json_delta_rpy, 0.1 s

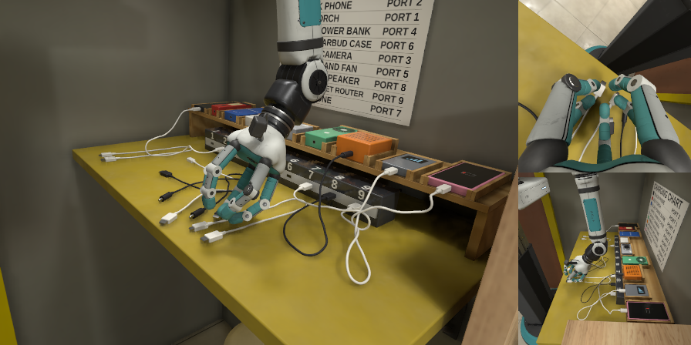R 325 -156 52, -64 -2 -77, 21 96 -20, 32, tips 0 -24 146, 23 -8 146, 14 20 146, -14 20 146, -23 -7 147. Base. Camera 28 -582 300, 62 71 -34, 77 -64 5

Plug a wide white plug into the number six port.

{"arm": {"position": {"x": 0.7, "y": -0.6, "z": -0.6}, "grip": 0.21}}
